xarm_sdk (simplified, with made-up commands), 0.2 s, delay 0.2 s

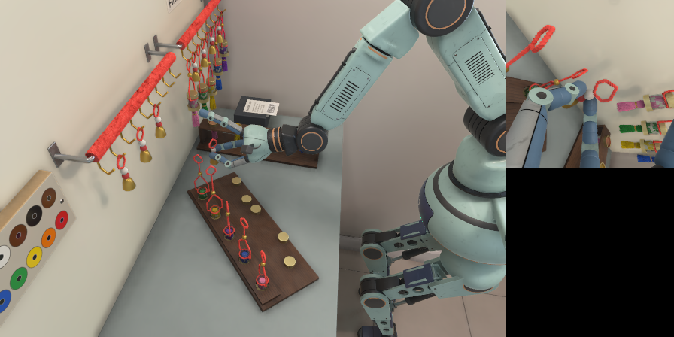R 629 147 963, 95 9 -31, 23 -85 48, 77, tips 0 -13 147, 97 55 127, -12 7 147. Base. Camera 379 804 1564, 16 -70 -69, -97 -23 0
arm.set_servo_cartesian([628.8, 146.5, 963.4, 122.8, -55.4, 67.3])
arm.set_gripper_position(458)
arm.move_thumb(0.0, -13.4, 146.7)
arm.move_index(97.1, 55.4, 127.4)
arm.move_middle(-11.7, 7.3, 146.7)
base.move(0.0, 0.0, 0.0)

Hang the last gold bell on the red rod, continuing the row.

arm.set_servo_cartesian([642.5, 152.6, 1063.4, 122.8, -55.4, 78.8])
arm.set_gripper_position(371)
arm.move_thumb(0.0, -11.8, 145.5)
arm.move_index(98.1, 56.0, 126.2)
arm.move_middle(-8.5, 3.5, 144.7)
